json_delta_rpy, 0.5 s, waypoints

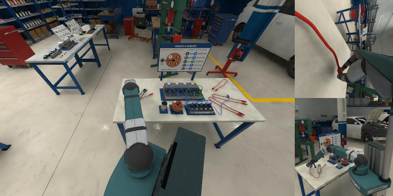R 509 -655 837, -15 -63 -76, 97 -23 0, 3, tips 15 34 124, 16 58 125, 7 45 63. Base. Head -65 46. Camera -26 100 1626, 29 -62 -72, -90 -43 0

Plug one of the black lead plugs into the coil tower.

{"arm": {"position": {"x": 0.5, "y": 1.0, "z": -20.5}, "rotation": {"roll": -0.1, "pitch": 0.0, "yaw": -0.1}, "grip": 0.00, "thumb": {"thumb_x": 1.5, "thumb_y": 11.6, "thumb_z": -3.5}, "index": {"index_x": 2.0, "index_y": -10.8, "index_z": -3.8}, "middle": {"middle_x": 0.0, "middle_y": 0.1, "middle_z": 0.1}}}
